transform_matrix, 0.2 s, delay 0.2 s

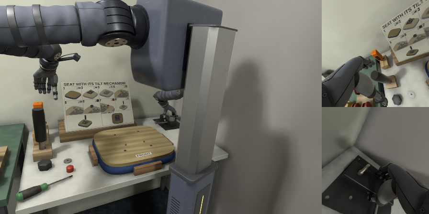R 490 -509 32, 0 0 -100, -26 -97 0, 48, tips 15 16 125, 21 78 126, 4 78 125, -12 79 121, -27 86 110. L 480 286 329, 0 0 -100, -100 0 0, 96, tips 15 12 123, 21 -106 124, 4 -106 125, -13 -107 122, -28 -104 102. Base. Camera -452 533 589, 67 -67 -31, -69 -72 8
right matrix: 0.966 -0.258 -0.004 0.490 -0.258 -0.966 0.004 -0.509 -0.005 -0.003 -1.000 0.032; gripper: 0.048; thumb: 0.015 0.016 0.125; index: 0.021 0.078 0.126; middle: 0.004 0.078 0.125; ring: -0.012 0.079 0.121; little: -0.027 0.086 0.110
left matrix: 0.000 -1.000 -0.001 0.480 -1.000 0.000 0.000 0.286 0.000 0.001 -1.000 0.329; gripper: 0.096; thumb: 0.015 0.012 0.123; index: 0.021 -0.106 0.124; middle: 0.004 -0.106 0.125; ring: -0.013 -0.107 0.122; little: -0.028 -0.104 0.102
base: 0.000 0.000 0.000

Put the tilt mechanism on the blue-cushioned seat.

right matrix: 0.981 -0.192 -0.002 0.492 -0.192 -0.981 0.002 -0.498 -0.002 -0.001 -1.000 0.092; gripper: 0.033; thumb: 0.019 0.059 0.109; index: 0.021 0.053 0.120; middle: 0.004 0.065 0.121; ring: -0.012 0.073 0.120; little: -0.027 0.085 0.110
left matrix: 0.000 -1.000 0.000 0.480 -1.000 0.000 -0.001 0.286 0.001 0.000 -1.000 0.330
base: 0.000 0.000 -0.001
